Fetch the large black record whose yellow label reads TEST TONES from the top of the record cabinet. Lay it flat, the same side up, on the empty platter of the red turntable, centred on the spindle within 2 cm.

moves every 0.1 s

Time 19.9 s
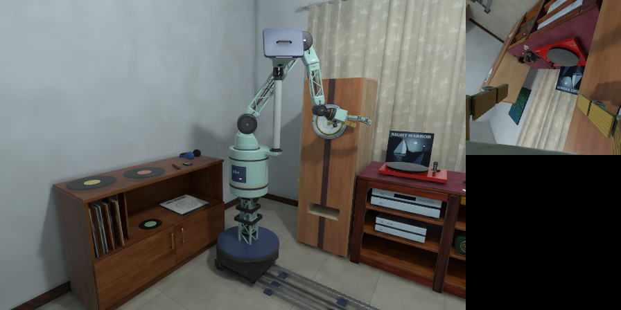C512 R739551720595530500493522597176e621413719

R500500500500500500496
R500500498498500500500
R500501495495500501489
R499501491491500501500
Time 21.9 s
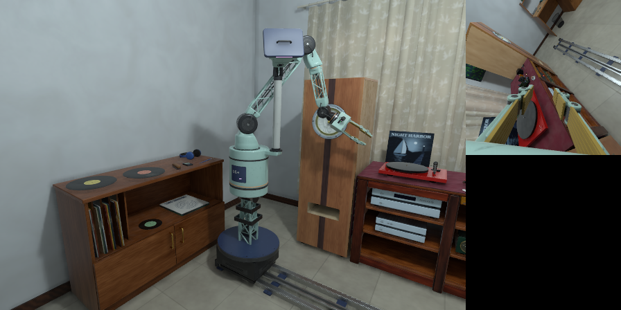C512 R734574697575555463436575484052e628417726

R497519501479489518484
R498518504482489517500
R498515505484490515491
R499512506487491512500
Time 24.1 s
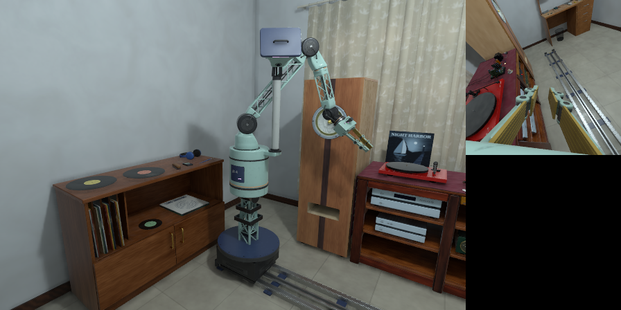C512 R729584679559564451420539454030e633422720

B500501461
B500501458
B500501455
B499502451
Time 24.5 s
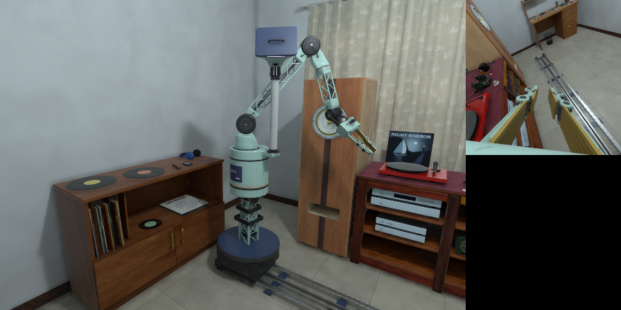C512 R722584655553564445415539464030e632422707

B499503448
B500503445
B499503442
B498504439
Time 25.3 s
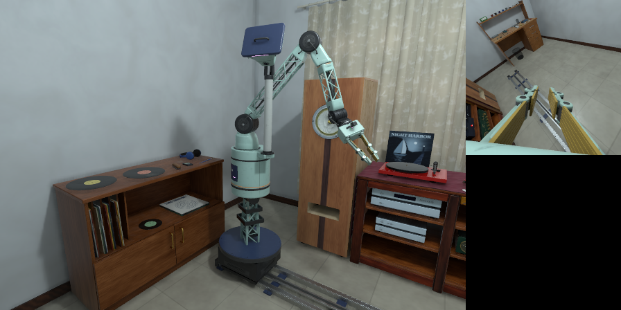C512 R689584592530565430408539496030e622421672

B497506426
B496506423
B494507421
B493507419
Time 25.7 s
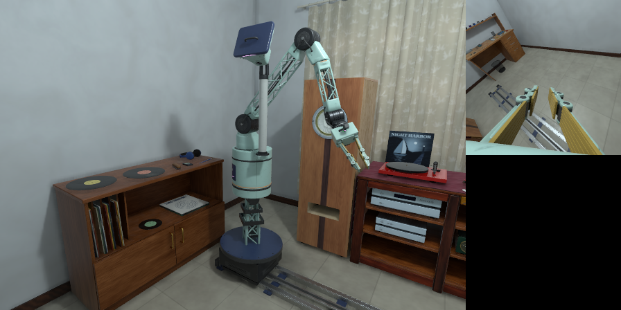C512 R658584559514565425409539517030e611421653

B493508418
B493507416
B491507415
B490507414
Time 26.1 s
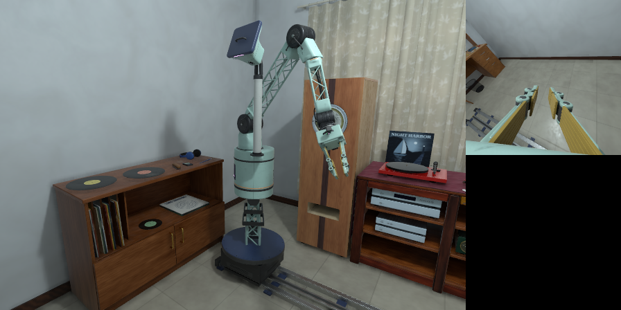C512 R619584532495565424416539538030e596421634

B490507412
B489506411
B488505411
B488504410
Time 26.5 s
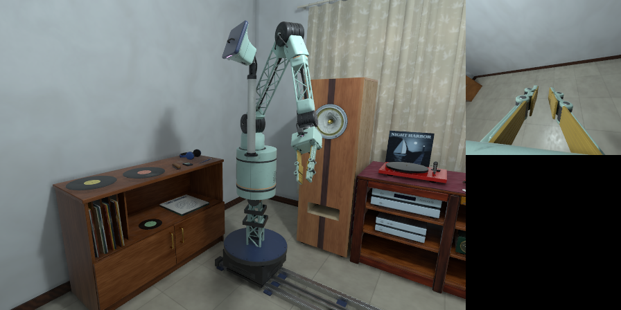C512 R573584515476565428429539559030e577421620

B488504410
B487503409
B486502409
B486501410
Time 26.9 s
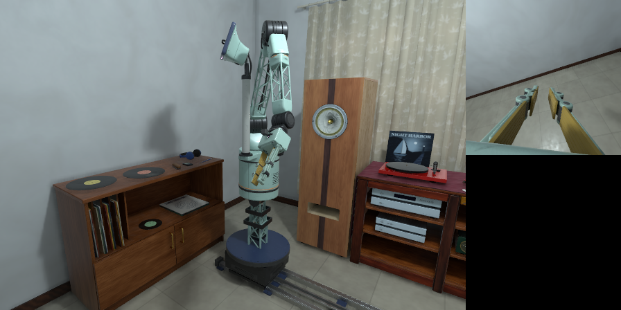C512 R524584512457565437447539575030e555421612

B487500410
B487500410
B488499411
B488498412
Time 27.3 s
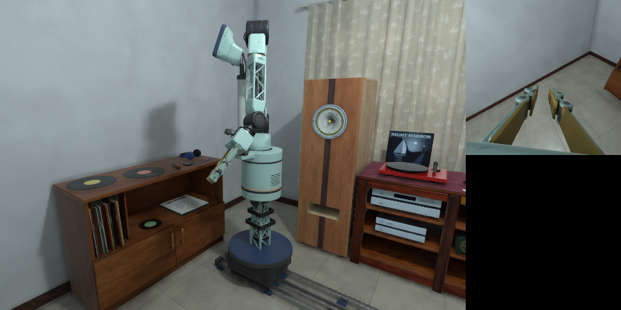C512 R476585523442565450469539587030e533421612

B489497413
B489496413
B490496415
B491496417
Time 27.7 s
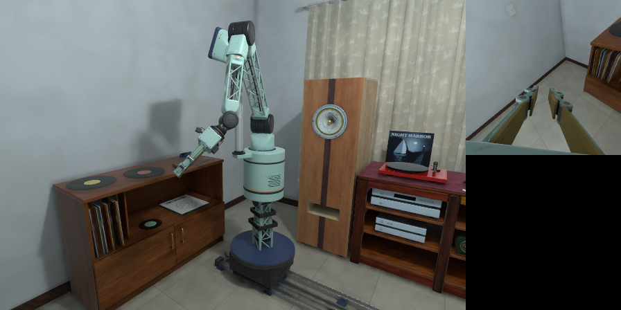C512 R436584547432565466492539592030e514421618

B492496418
B492495420
B493495421
B494495424
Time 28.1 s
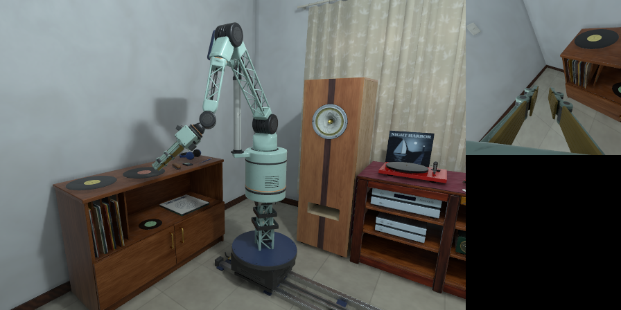C512 R406584578426565483513539591030e498421628

B495496426
B496496428
B497496431
B497496434
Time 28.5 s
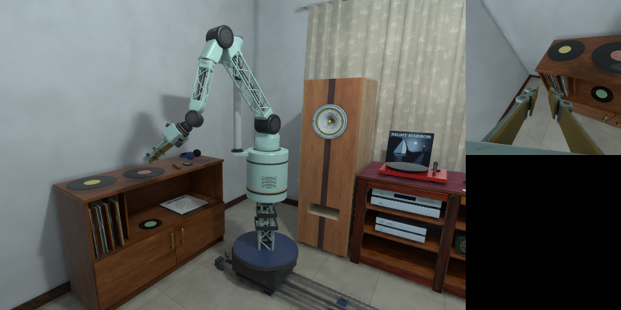C512 R385584613424565500533539586030e486421642

B497496436
B498497439
B499497442
B499498445
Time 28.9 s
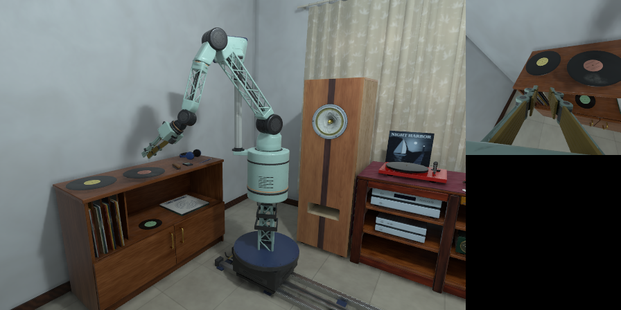C512 R373585646425565514548539579030e478421657

B499498448
B499498452
B499499455
B500499458
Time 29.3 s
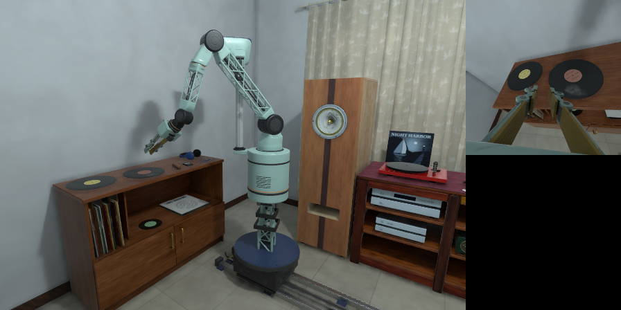C512 R368584673428564524558539571030e473421669

B500499462
B500499466
B500500470
B500500473
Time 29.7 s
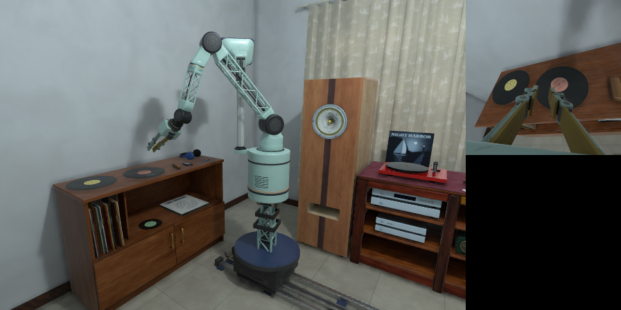C512 R367584694430564532566539565030e471422679

B500500477
B500500481
B500500485
B500500489
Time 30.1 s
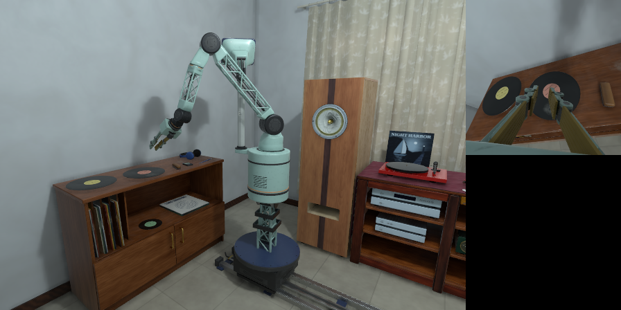C512 R367585706433564536569539561030e470422684

B500500493
hold
hold
hold
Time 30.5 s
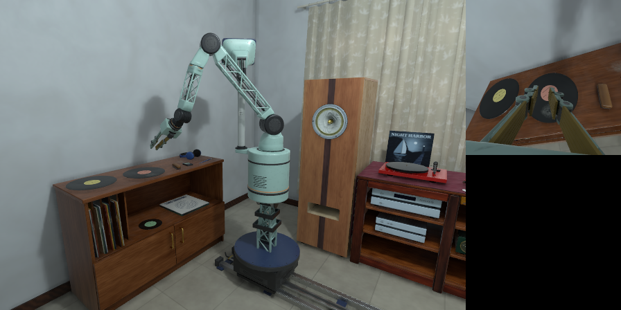C512 R367584708433564537570539560030e470422686

R492503497501499499500
R483506493
R473511488503499498500
R466512485504498498500
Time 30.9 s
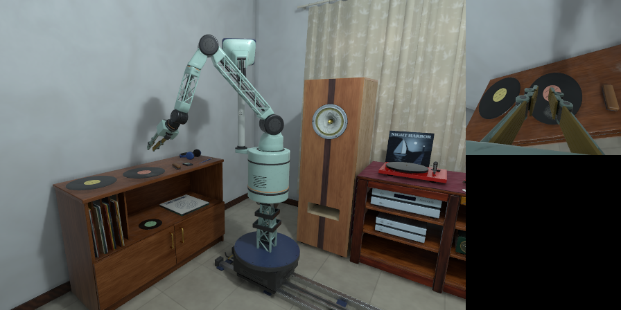C512 R361587706434565538570536561030e466425683

R459515482504497498500
R456517481504497498500
R454517479504496498500
R453517479505496498500
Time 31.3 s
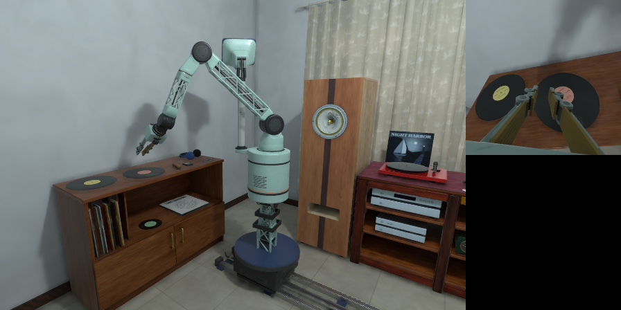C512 R343594698436565540570528566030e455437678

R453517480505496498500
R453517479504496499500
R453517480504496499500
R453516479504495499500
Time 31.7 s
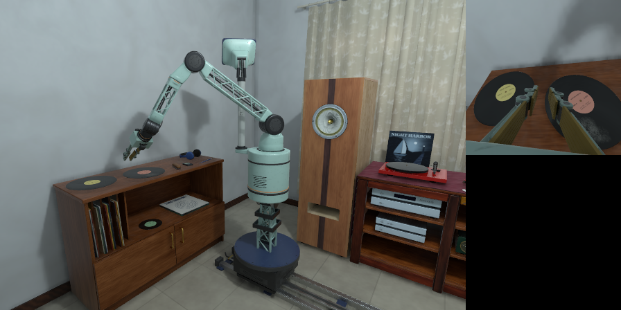C512 R323601690438566542569520570030e444451672

R453517479504495499500
R454516480505495499500
R452517480505495500500
R452517480504496500500
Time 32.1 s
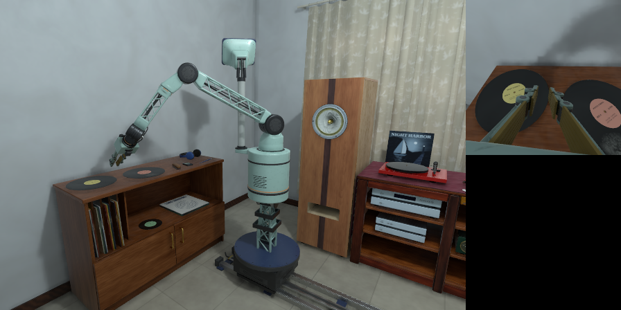C512 R303609681439566544566512574030e434469666

R453516481504496500500
R453516480505495500500
R455516482505495500500
R458516483504495500500
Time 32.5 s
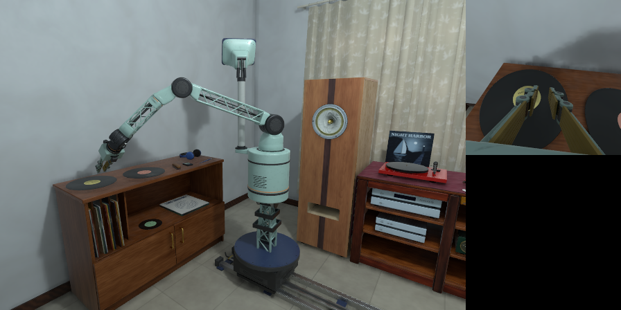C512 R284616673441566546563504577030e425490661

R464518486503496501500
R471520489503496502500
R481521494
R491520499
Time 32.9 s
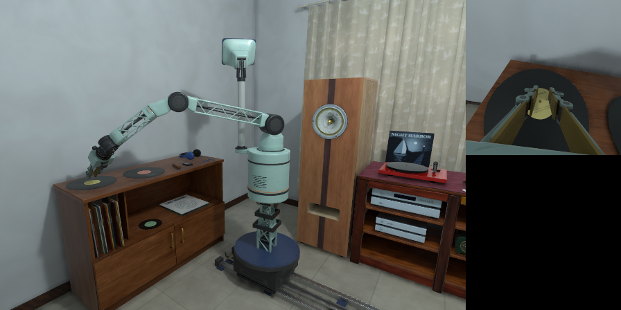C512 R272625668441566546561499579030e420509658

R497517501
R499514501
hold
R499501500
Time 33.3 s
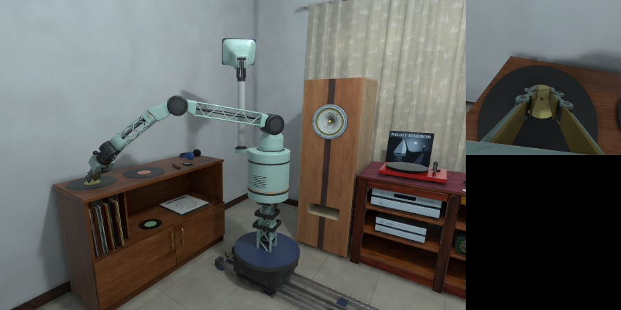C512 R271630668439564546560500580030e419513658

hold
hold
R500500501
hold
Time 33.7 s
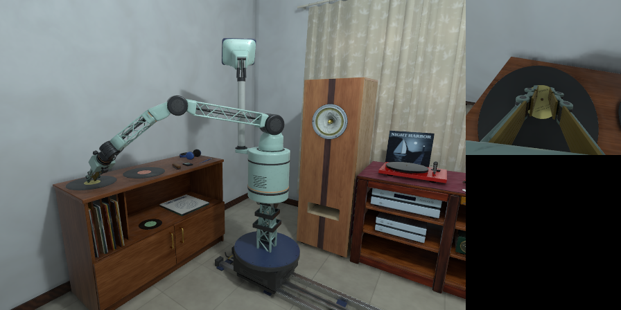C512 R271630668438564545560501580030e419513658

hold
hold
R505500496
R510500493
R512499491
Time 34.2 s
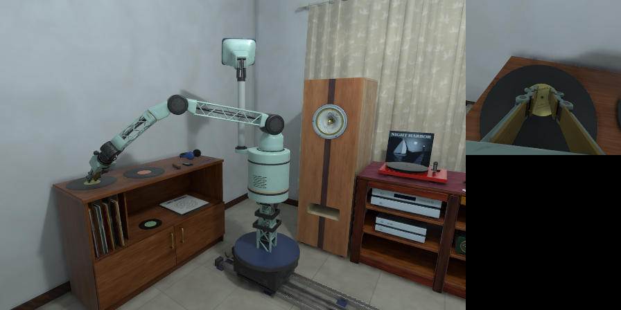C512 R273630666438564545560501580030e420511658

R511500491
R513501490
R515501488
R518500486
